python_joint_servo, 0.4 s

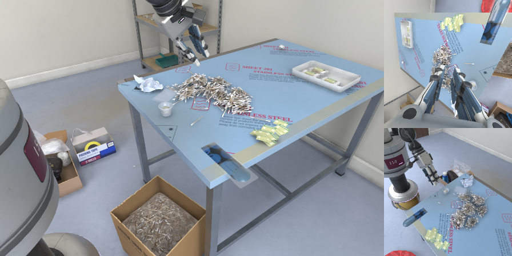R joints -3 36 113 -60 -6 -26, 605 51 913, 54 12 -83, -84 4 -54, 22. Torso joints 41. Camera 223 -502 1157, 44 67 -60, 83 -56 -2
arm.servo_j([-0.047, 0.630, 1.980, -1.050, -0.106, -0.446])
arm.gripper.move(0.022)
torso.move(0.041)

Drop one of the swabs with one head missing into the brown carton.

arm.servo_j([-0.022, 0.779, 1.974, -0.712, -0.324, -0.292])
